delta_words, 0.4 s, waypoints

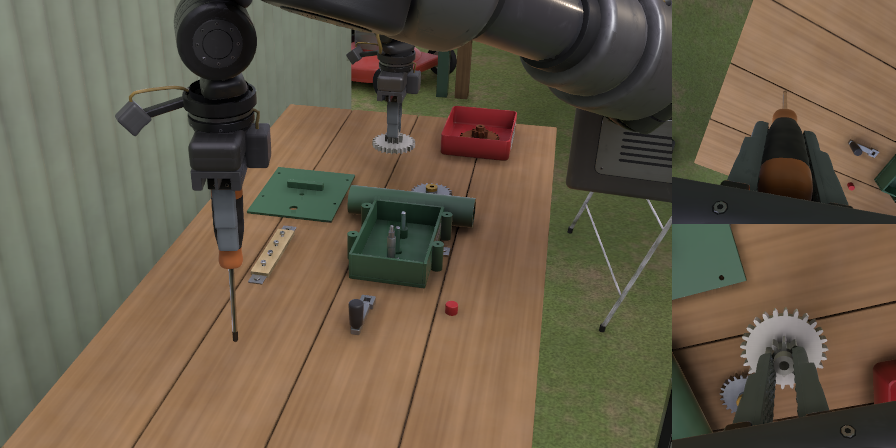R 105 624 1475, -1 100 0, 25 0 97, 17. L -114 428 749, 0 100 0, 3 0 100, 29. Base. Camera 721, -1 49 87, 100 1 0

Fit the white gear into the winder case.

R left 2 up 53 near 64 tipaway 0 close 17 L right 0 close 28 B500500500
